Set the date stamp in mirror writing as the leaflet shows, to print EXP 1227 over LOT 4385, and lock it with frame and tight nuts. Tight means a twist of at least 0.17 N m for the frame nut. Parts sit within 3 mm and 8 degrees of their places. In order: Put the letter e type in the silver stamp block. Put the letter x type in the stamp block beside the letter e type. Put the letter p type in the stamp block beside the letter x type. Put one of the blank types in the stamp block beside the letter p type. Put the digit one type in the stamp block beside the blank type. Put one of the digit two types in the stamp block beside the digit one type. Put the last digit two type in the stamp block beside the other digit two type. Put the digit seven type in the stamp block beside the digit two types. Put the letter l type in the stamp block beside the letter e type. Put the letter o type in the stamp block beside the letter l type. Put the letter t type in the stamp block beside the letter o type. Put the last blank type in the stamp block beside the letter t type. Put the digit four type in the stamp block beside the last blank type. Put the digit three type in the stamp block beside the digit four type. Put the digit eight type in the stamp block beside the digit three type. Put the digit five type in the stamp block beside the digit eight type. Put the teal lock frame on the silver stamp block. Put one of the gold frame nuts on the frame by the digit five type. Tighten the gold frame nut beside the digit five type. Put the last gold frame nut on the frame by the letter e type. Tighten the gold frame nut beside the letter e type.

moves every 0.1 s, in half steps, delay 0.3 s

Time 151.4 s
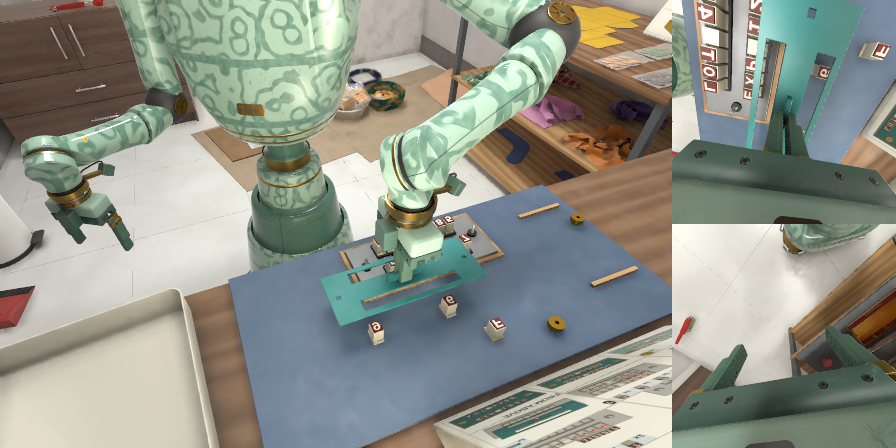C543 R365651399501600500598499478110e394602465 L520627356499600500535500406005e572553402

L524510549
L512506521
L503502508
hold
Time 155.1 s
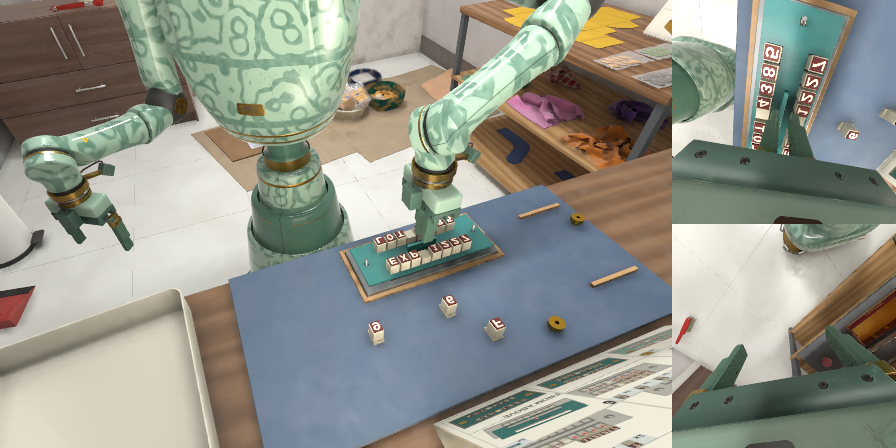C543 R365651399501600500598499478110e394602465 L532631378500600500535500406013e584544416

L579496428500496500506
L580498427
L579500428499496498503
L579502428
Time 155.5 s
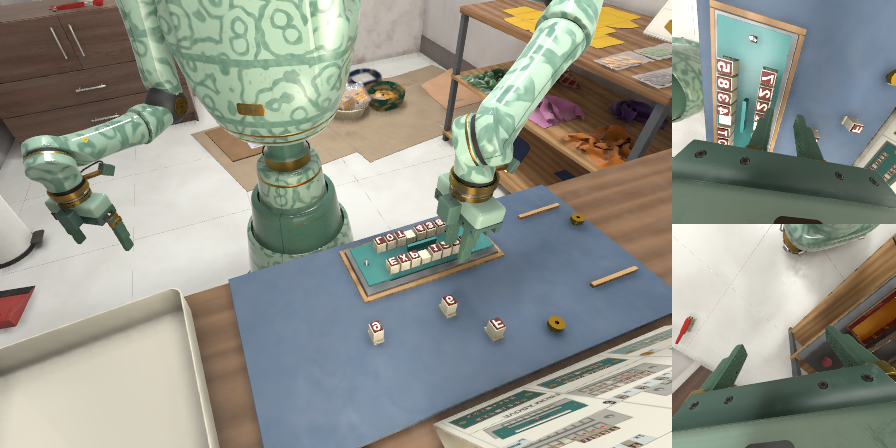C543 R365650399501600500598499478110e394602465 L546629366499600500537501407035e585541417

L579506428497496499500
L577508430
L574510434499498498500
L554512449499498498500
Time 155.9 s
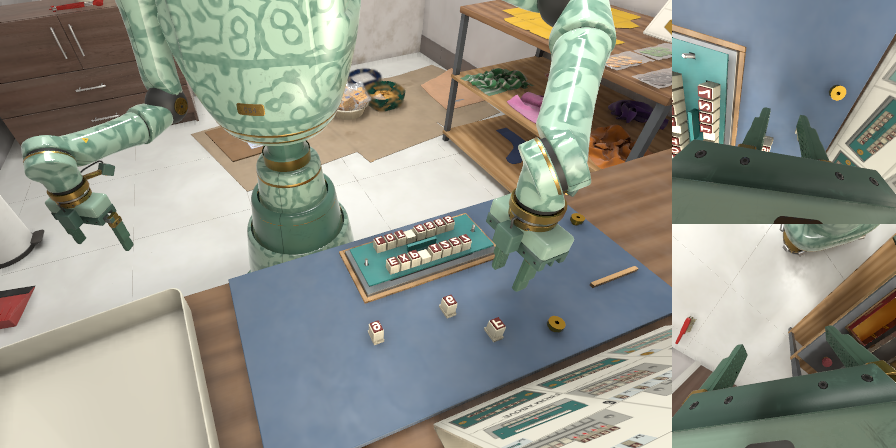C543 R365650399501600500598499478110e394602465 L563629350499600500539501408038e582544413

L533512467
L516508486
L505504496
hold
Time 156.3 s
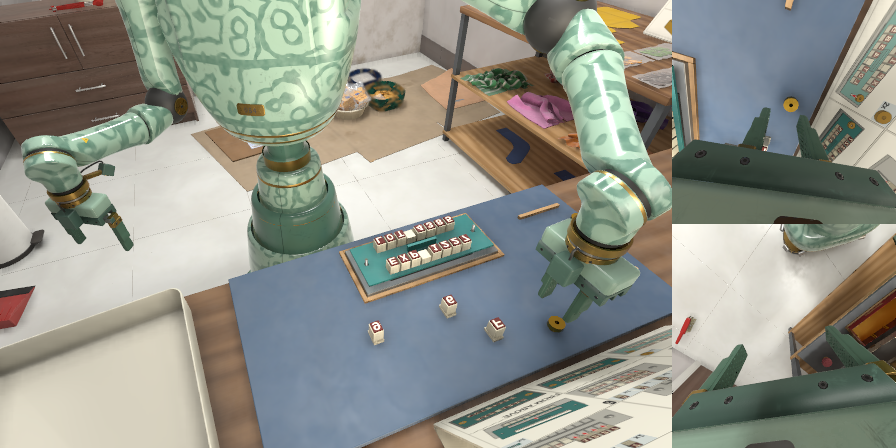C543 R365651399501600500598499478110e394602465 L577632338499600500541500409038e576549405

hold
L500516500500500500500
L500532500
L500538500
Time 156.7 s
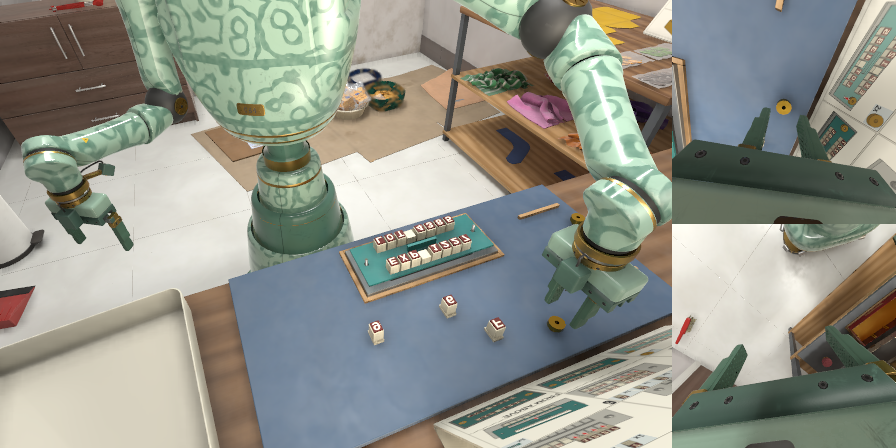C543 R365651399501600500598499478110e394602465 L578633337500600499541500409038e574551404

L500536500
L501526502
L501514502
L501504502
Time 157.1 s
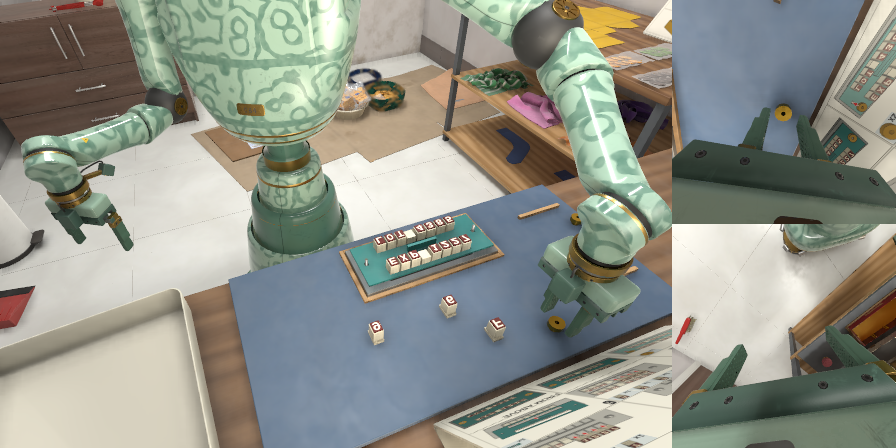C543 R365651399501600500598499478110e394602465 L578639336500600500541500409038e572554402

L500502500500500500478
hold
hold
hold
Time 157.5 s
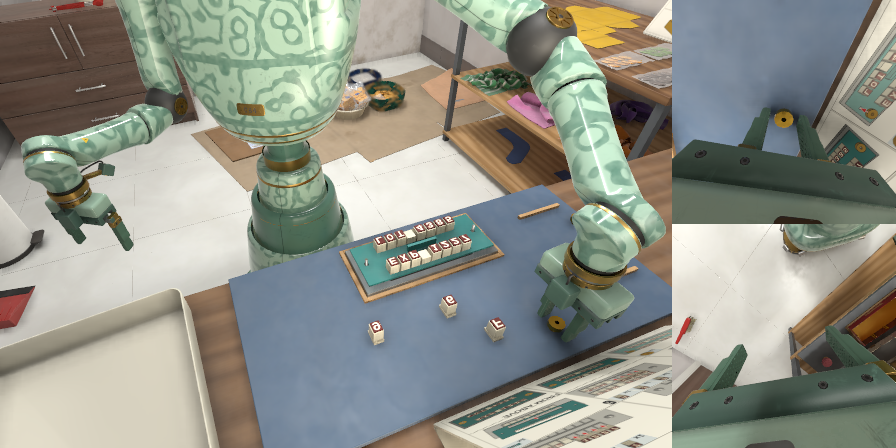C543 R365650399501600500598499478110e394602465 L578642337500600500541500409036e570556402

L500496500
L500486500
L500472500
L501454502
L499446504500502500500
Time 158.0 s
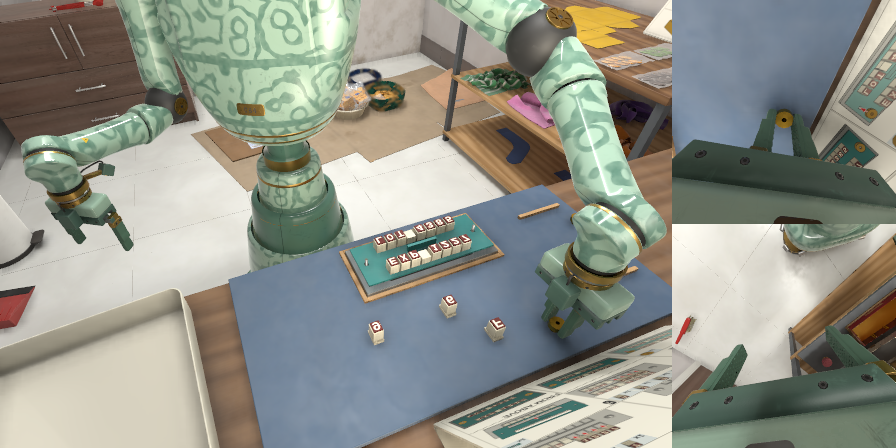C543 R365651399501600500598499478110e394602465 L578642336500600500541500409022e570556401

L495454515500504500500
L488472532500506500500
L477480561500510500500
L467482588501516502500
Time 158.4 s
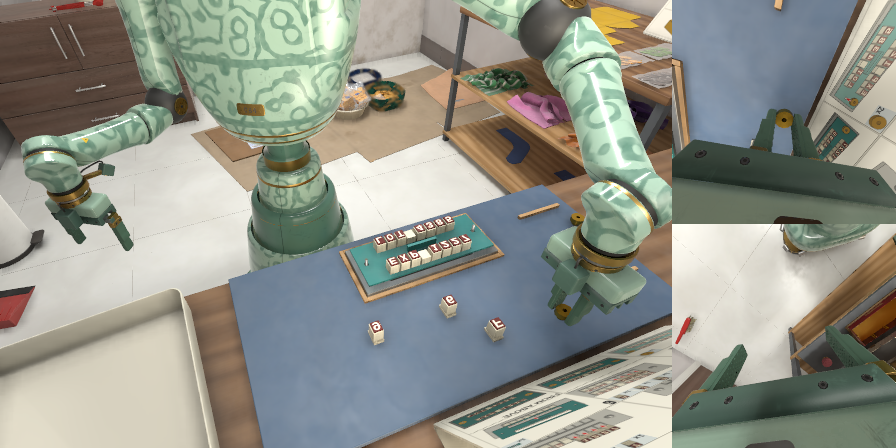C543 R365651399501600500598499478110e394602465 L578632337500600499540499408022e574551404

L461484605501518502500
L458490610503520501500
L457494613503520501500
L457498613503520501500
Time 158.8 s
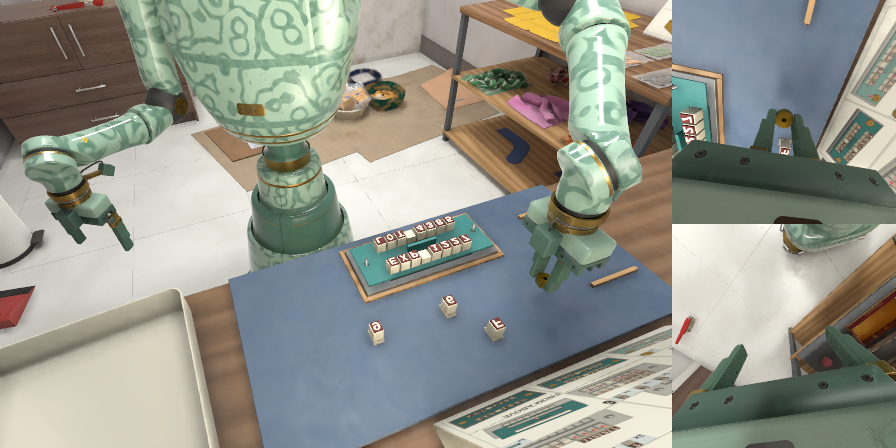C543 R365651399501600500598499478110e394602465 L573628351501600499531499405022e583543413

L459502608501518502500
L461506601501518502500
L470510578503514501500
L481512547503508501500
